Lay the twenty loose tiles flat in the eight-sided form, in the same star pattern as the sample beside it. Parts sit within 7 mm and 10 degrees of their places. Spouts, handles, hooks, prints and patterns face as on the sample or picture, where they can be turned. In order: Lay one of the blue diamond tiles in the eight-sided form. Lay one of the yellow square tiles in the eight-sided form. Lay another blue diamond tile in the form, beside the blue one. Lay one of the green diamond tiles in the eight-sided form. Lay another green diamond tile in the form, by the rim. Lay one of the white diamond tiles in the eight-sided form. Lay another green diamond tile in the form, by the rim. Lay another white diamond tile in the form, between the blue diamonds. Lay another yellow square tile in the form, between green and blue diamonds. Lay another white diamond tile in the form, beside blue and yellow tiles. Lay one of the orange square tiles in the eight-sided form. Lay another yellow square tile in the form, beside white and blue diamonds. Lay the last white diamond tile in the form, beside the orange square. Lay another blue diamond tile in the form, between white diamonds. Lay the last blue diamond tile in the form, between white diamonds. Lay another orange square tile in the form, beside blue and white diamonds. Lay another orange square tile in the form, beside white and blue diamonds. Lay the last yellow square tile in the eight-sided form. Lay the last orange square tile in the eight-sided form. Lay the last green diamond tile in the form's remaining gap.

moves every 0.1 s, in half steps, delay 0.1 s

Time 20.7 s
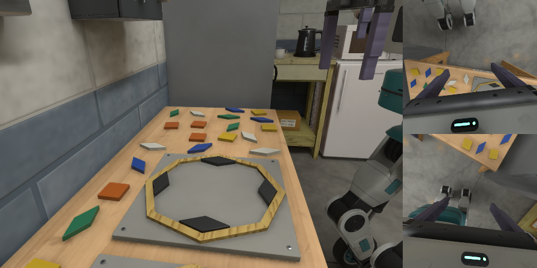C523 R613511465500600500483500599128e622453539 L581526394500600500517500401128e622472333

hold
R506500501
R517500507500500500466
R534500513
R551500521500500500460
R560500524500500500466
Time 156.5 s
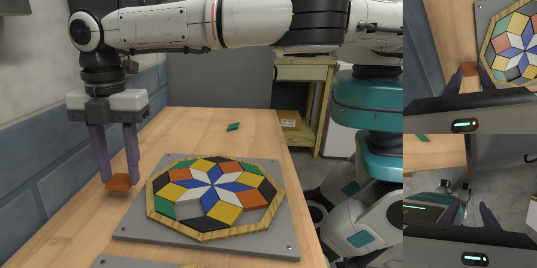C523 R610511491500600500538500593060e649455554 L466568353500600500600500491046e539498334

L582496463501478498500
L582500463501478498500
L581502464501478498500
L572506468501478498500
L559510475501480498500
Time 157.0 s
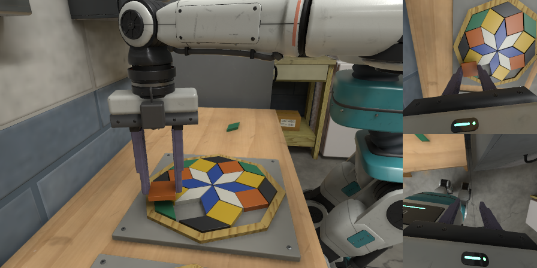C523 R610511491500600500538500593060e649455554 L488567343499600500599501512046e559501315

L541514482499484497500
L522514490499488497500
L509508496
hold
hold
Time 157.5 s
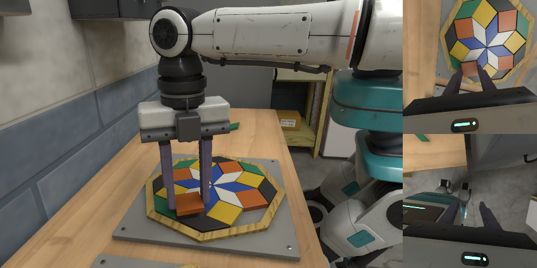C523 R610511491500600500538500593060e649455554 L498570338500600500597500525046e567504311

L500500500
hold
L500504500
L500508500
L500510500
L500510500
L500508500
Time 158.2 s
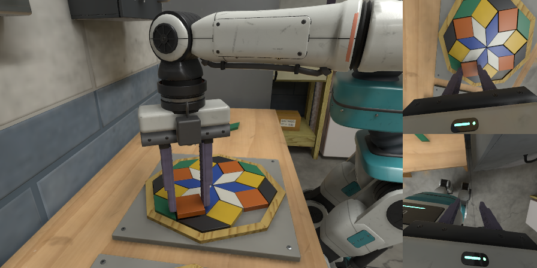C523 R610511491500600500538500593060e649455554 L498571338500600500597500525046e567504311

L500504500500500500505
L500502500
hold
hold
hold
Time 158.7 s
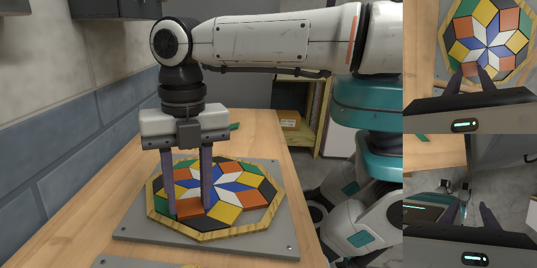C523 R610511491500600500538500593060e649455554 L498572338500600500597500525047e567504311

hold
hold
hold
L501488503
L501474510500500500497
L509470536500504500500
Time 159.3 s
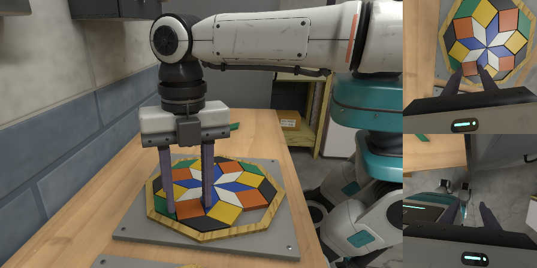C523 R610511491500600500538500593060e649455554 L498571339500600500597500525051e567504311

L516474563500508500500
L525484584500512500497
L526492597500512500500
L528498602501512498500
L529500605501512498500
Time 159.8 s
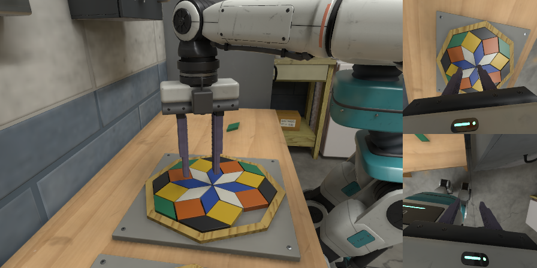C523 R610511491500600500538500593060e649455554 L503566359500600499599500516047e563503313

Re501500498 L529500605502512501500e456482527
L529500605502512501500
L528498602503514499500
L530502603501514498500
L530500603501512498500
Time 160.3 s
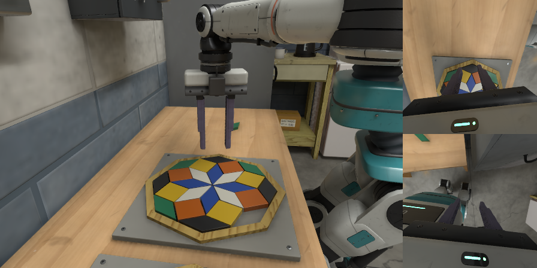C523 R610511491500600500538500593060e650455553 L511566387500600500600500504047e551498321

L529500605501512498500
L527500604502512501500e445482570
L528500602502512501500e449482574
L528498602503512499500e452484585
L529500605501514498500
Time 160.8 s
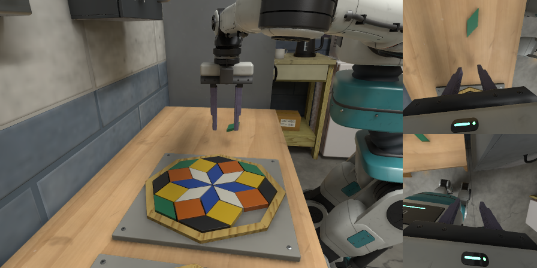C523 R610511491500600500538500593060e650455553 L519566416500600499600500493047e535494340

L528506602500514500500
L527512600502512501500
L522524585502512501500
L516534563503512499500
L509534536503510499500
